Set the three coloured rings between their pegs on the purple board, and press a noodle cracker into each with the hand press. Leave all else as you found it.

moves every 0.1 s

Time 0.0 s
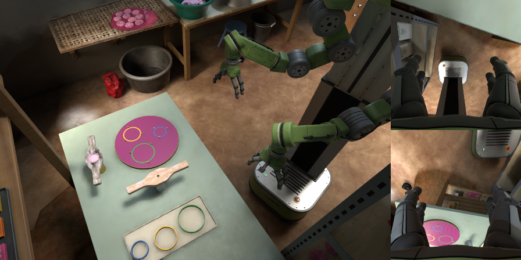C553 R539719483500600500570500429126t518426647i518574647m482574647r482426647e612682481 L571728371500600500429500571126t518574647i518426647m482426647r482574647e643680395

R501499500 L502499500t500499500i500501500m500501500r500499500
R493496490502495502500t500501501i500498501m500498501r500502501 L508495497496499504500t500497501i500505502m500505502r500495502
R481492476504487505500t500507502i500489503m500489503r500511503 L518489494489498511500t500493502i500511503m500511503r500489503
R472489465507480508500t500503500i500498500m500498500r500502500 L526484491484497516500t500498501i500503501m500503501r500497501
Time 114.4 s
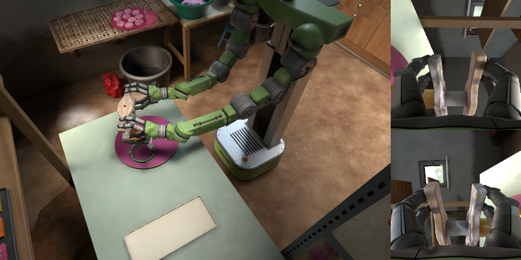C553 R420721466401500486500600499091t518447647i518554647m482554647r482447647e533737532 L423722416400501503499400501090t518553647i518447647m482447647r482554647e555717450

hold
hold
R501498501504500500500t500520499i500470498m500469498r500529498 L501497505497500500500t500481500i500532497m500533497r500469498
R500498501507500501500t500526498i500461496m500460496r500538496 L500498508494500500500t500475498i500541494m500542494r500460495
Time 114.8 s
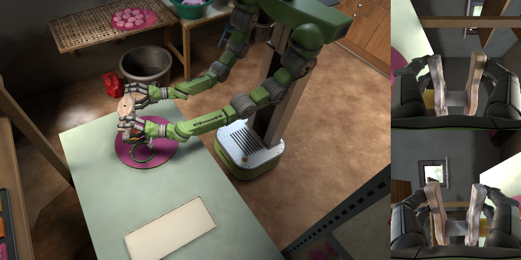C553 R420721467401500486500600501090t519447647i518554647m482554647r482447647e533737532 L423721417400501503500400503090t519553647i518447647m482448647r482554647e555718451

R498499501509500501500t500527498i500459495m500459495r500540495 L498498511492501500500t500474498i500543493m500543493r500459494
R497499501510500501500i500458495 L496499513490501499500r500458494
R495497499511499501500i500458495r500542494 L494499513488501499500i500542494
R494499497512499501500r500541495 L493499512487500499500
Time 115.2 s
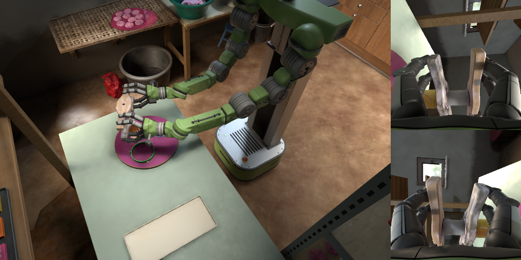C553 R418721467401501486499599510089t520450647i518556647m482552647r482446647e532736532 L421721420400501503499401512090t520551647i518445647m482449647r482555646e554717452

R495498495512499501500t499523498 L493500510487500499500m500541493
R495499493513500501500 L494500508487501499500
R496498490513500501500 L495500506487501499500
R497498488513499501500 L495500504487501499500
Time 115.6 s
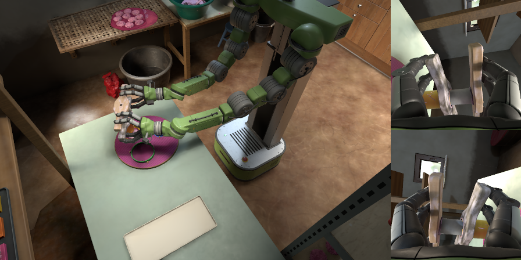C553 R415721465401502486499598519090t520452647i518558646m482551647r482445647e530734530 L418722420400502502498402520090t520549647i518443646m482450647r482556646e552717452

R499499487513499501500 L497500503487501499500
R501498486513499501500 L499500502486501499500
R504499485513499501500 L502500502486501499500t498480498
R507499486513499501500 L504499503486501499500
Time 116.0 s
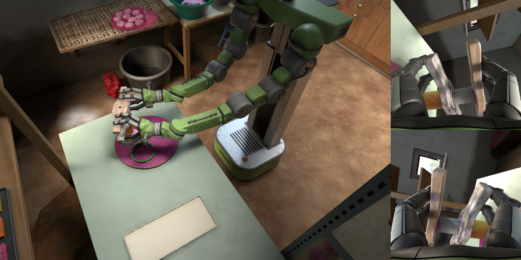C553 R415722461401503486499596526090t520454647i518560646m482550647r482444647e529732527 L418722418400503502498404527090t520547647i518442646m482451647r482557646e551716451

R509499487513499501500t498518498i501453495m501464495r501544495 L506500504486501499500
R509498489513499501500 L507500506486501499500
R509498492514499501500 L508500509486501499500
R509499494513499501500i501452495m501465495r501544495 L507500510486502499500t499483498i501548494m501537493r501454495
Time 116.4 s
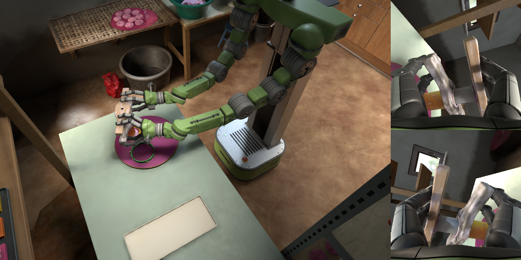C553 R418722459401503487499595532090t519455647i518561646m482549647r482442646e529732526 L420722418400503501497406533089t519546647i518440646m482452647r482558646e553718451

R507499495512499501500i501451495m501466495r501545495 L505500510
Ri501451495m501466495r501545495
Ri501451495m502467495r501545495
Ri502451495m502467495r502545495
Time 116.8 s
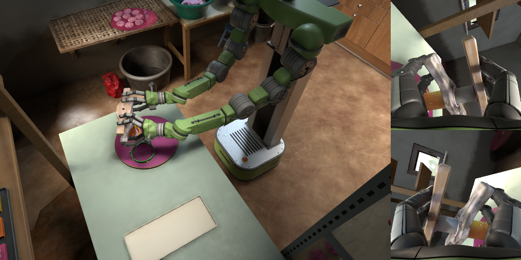C553 R418722459401504486499594534089t519456647i518561646m482548647r482443646e530732526 L421723418400503502497406534088t520545647i518441646m482453647r482557646e554719451

R503498495i502451495m502467495r502545495 L500499509489501500500
R504498496511499501500i502451495m502467495r502545495 L501499511488501500500i501549494m501536494r501454495
R505499497512499501500i502451495m502467495r502545495 L503500513487501499500i501549494m501535494r501454495
R505499498513499501500i502451495m502467495r502545495 L502500515486501499500i501549494m501535494r501454495
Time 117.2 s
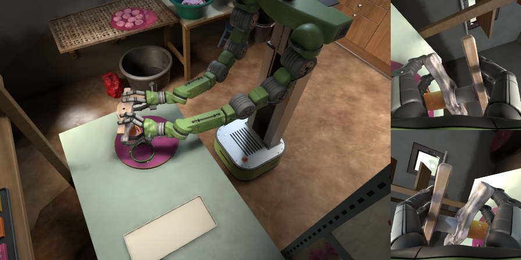C553 R419723460401504487499593536088t519456647i518561646m482547647r482442646e530732527 L422723419400503501497407536088t519544647i518440646m482454647r482558646e554719452

R504499498514499501500t499518498i500452496m500466495 L501500516485502499500t499482498m500536493
R501499498514499501500 L499500515485502499500
R500499497514499501500 L497500514485501499500
R499499496514499501500 L496500513485501499500
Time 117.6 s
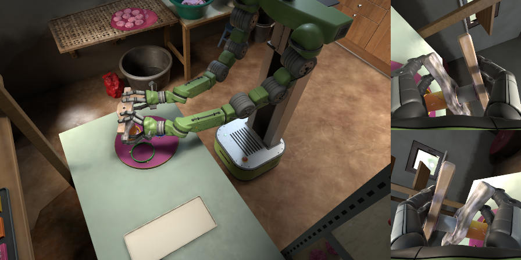C553 R418723461401504487499592540087t520459647i518562646m482546647r482443646e531732527 L421723421400504501497409541087t520542647i518439646m482455647r482558646e555720453

R499499495514499501500 L497500512485502499500
L499499511
L500499510
hold
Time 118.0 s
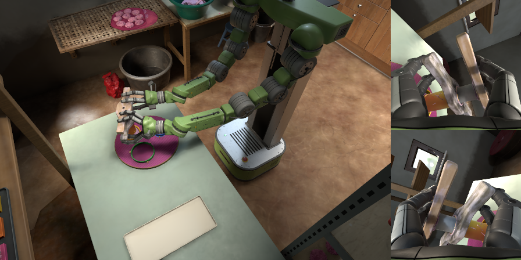C553 R418723461401504487499591541086t520460647i518562646m482545647r482443646e530732527 L420723422400504501497410543085t520541647i518440646m482456647r482558646e554720454

R503498495512499501500
hold
hold
R502494497505499501500t499512498i500453497m500471496r500542496 L500495506495501500500t499488498i500547495m500531494r500457495
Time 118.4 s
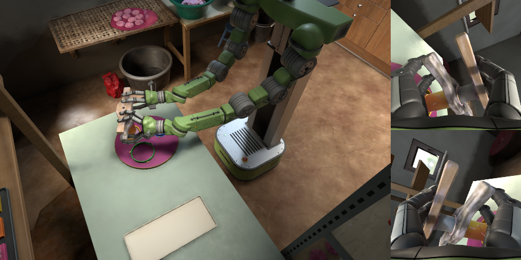C553 R418723461401504487499591542085t520460647i518562646m482545648r482443646e530732527 L420723422400504501497410543085t520540647i518440646m482456647r482557646e554720454

R502489499499499501500t499510499i500457498m500475497r500538497 L501490503501501500500t499491499i500543497m500528496r500460497
R502486502495499500500t499508499i500460499m500477498r500535498 L501487501505501500500t499492500i500540498m500525497r500464498
R502486505492500500500t499508499i500465499m500480498r500532498 L502487497507501500500t499493500i500535499m500522497r500467499
R501487507489500500500t500508499i500470499m500482498r500529499 L502487494510500500500i500530499m500520497r500469499
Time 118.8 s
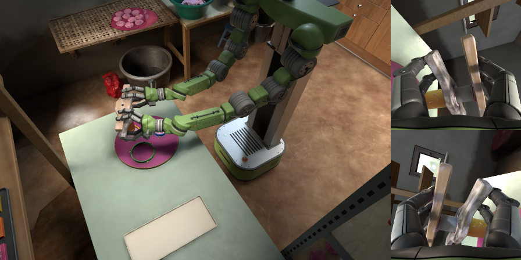C553 R418718462401503486499596529081t519458647i518555647m482544648r482447647e530732528 L420719422400503503498405530081t519544647i518447647m482458647r482555646e553717453

R501488508488500500500i500474499m500483498r500526499 L502488493512500501500i500525499m500518498r500472499
R500488509487500499500i500478500m500484498r500523499 L502488493513500501500i500522499r500474499
R500488510486500499500i500481500r500521499 L503489492513500501500i500519499m500518498r500478499
R500488511486500500500i500484500r500517500 L503488491514499501500
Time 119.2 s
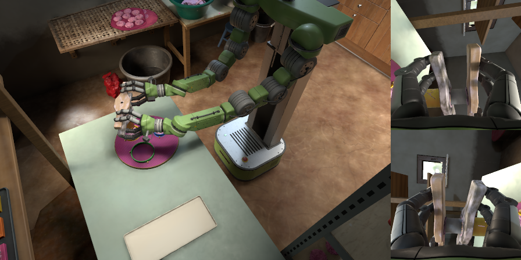C553 R418714465401501485500600509077t519456647i518550647m482546647r482452647e530733529 L420715419400501504499401511078t518545648i518452647m482456647r482549647e553714451

R501490510487501500500i500486500r500515500 L503490491513499500500i500515500m500520498r500483500
R501493508491501500500i500488500m500480499r500512500 L503492493509499500500i500513500r500485500
Rr500510500 Lm499523497r499488500
R500498505i500489500r500509500 Li499511500r499489500
L502498496
hold
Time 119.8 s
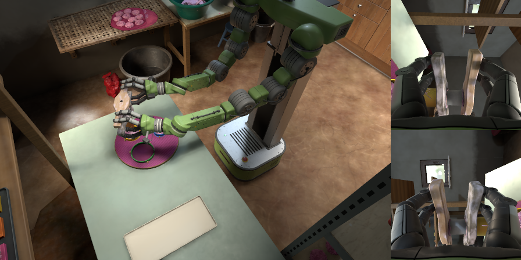C553 R418712466401500485500600500077t519455647i518549647m482548647r482455647e531734530 L420713418400501504499400501077t518546647i518453647m482454647r482546647e553712450

R503499501 L505498493
R515502484 L517501476
R528505465 L530504457
R535506453 L538506445
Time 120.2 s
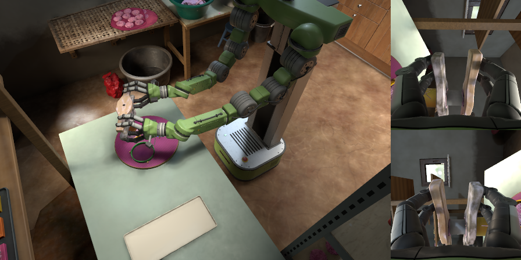C553 R423714459401500485500600499077t519455647i518549647m482548648r482455648e532733527 L425714411400501504499400501077t518546647i518453647m482454647r482546647e556713447

R536506451 L539507444i499511499m499524497r499489499
R532510458 L534511450i499511499m499524497r499489499
R526516468 L527516461i499511499m499524497r499489499
R515525483 L517524476i498511500m498524497r498489500
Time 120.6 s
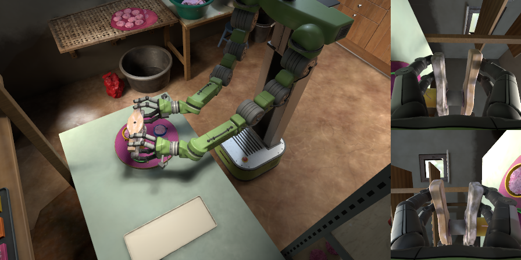C553 R436718440401500485500600500077t519455647i518549647m482548648r482455648e536730516 L439719392400501504499400501077t518546647i518453647m482454647r482546647e561716439

R506532495i499490500m499478498r499508499 L509531488i498511500m498524497r498489500
R501528503 L504528496i498511500m498523497r498489500
R500518504i499490500m499478499r499508500 L503517498i498511500m498523498r498489500
R501508505i499490500m499478498r499508500 L503507498t501488499i498511500m498523498r498489500
